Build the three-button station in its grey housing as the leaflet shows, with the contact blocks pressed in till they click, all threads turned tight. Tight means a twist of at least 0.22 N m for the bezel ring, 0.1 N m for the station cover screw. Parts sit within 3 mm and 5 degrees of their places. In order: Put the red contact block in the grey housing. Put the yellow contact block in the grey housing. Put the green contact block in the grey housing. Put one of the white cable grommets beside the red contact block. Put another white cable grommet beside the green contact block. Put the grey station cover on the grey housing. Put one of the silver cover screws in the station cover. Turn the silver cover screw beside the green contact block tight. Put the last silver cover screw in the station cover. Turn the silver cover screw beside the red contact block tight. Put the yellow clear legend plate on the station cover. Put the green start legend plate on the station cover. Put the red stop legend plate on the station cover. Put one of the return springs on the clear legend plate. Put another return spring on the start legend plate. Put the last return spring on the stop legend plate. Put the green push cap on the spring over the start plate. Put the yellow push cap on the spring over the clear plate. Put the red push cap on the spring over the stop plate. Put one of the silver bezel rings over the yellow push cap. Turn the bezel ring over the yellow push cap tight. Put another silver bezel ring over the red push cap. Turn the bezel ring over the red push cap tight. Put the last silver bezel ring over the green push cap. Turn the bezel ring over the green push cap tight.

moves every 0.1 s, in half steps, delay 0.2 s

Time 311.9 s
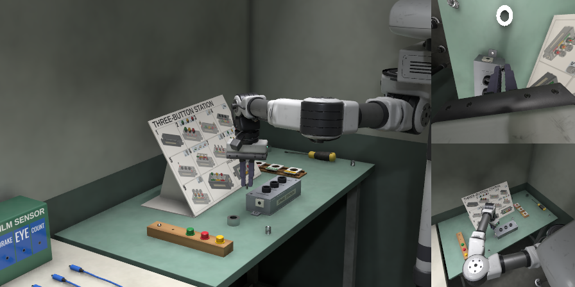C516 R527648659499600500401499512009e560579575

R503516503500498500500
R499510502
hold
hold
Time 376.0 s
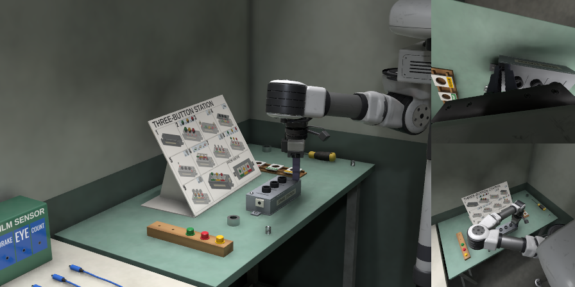C516 R564654688500600500460500408009e545575602

R500500500500628500500
R500500500501626498500
R500500500501612498500
R500500500500590500510
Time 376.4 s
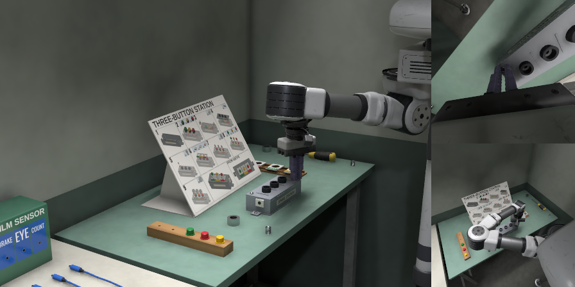C516 R564654688500600500401500483009e545575602

R500500500500554500507
hold
hold
R500500500500500500500
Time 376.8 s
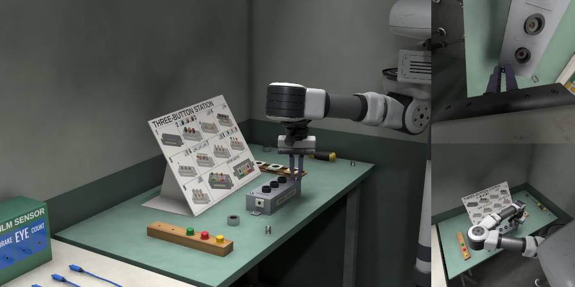C516 R564654688500600500401500516019e545576602

hold
hold
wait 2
R500500500500466500500
R500500500500430500500e500504497
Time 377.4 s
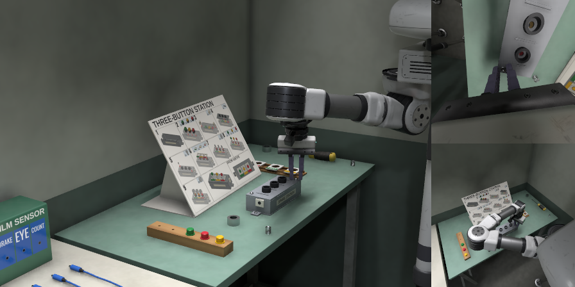C516 R564654688500600500401500516016e545576602

R500500500499400502500
R500500500499384502500
R500500500499374502500
R500500500500372500500
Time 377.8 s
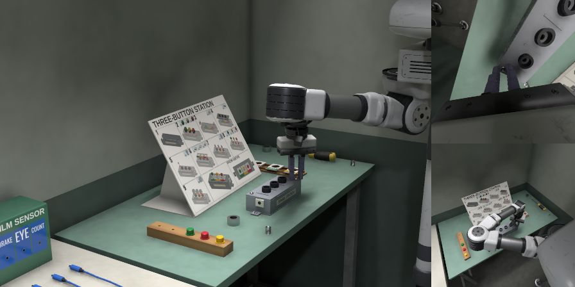C516 R564654688500600500406500465016e544575602

R500500500500372500500
R500500500500372500500
R500500500500374500500
R500500500500374500500e501500498
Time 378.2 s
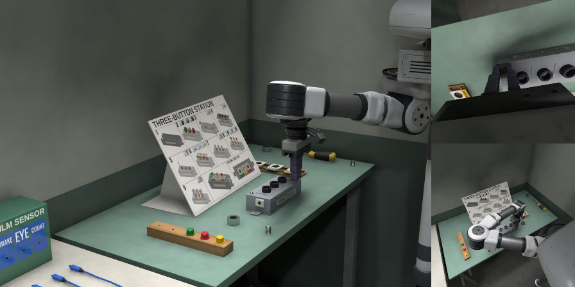C516 R564654688500600500469500405016e545574602

R500500500499372502500
R500498500499372502500
R500498500499372502500
R500500500500372500500
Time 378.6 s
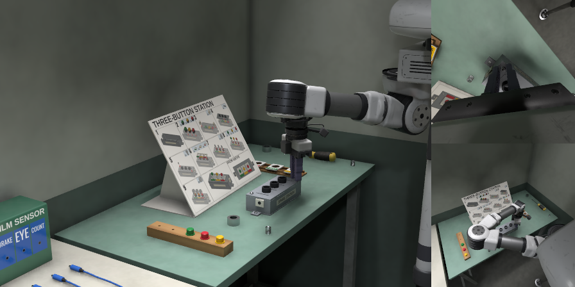C516 R564654688500600500554500416016e545573603

R500500500500372500500
R500500500500372500500
R500500500499372502500e500498500
R500500500499372502500
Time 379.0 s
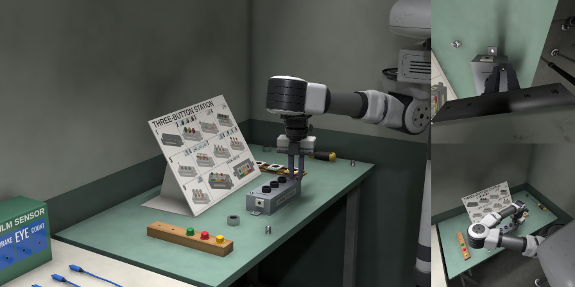C516 R564654688500600500599500490016e545571603

R500500500499374502500
R500500500500374500500
R500500500500372500500
R500500500499372502500
